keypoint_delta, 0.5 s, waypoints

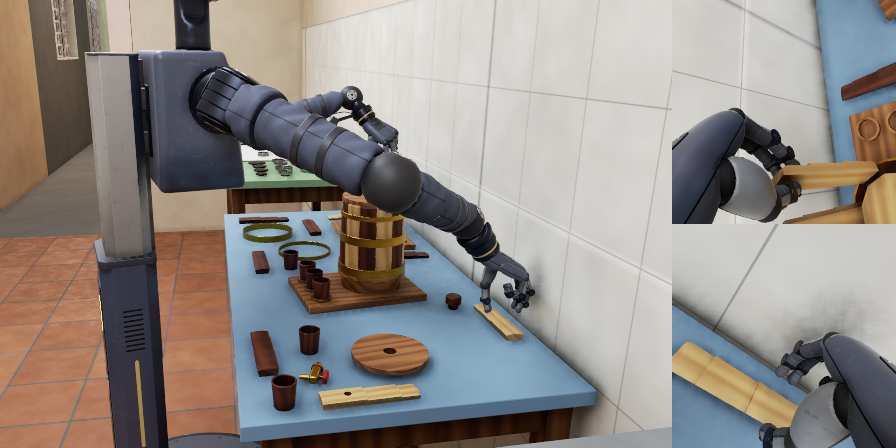R 360 506 1174, 0 100 0, 98 0 19, 49, tips 15 16 124, 24 79 125, 6 80 125, -10 41 65, -22 39 59. L 159 313 1808, 28 92 28, -65 -3 76, 5, tips 15 -34 124, 24 -55 125, 5 -54 125, -10 -43 55, -22 -42 50. Base. Camera 559, 0 27 96, 100 -2 0

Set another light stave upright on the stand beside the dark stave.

R500518500505501500496501498t500500501i500499500m501498501r500500501l500500500 L495508506504501495497500503t500480492i498508497m501511494r500501500l501500500 B500500500
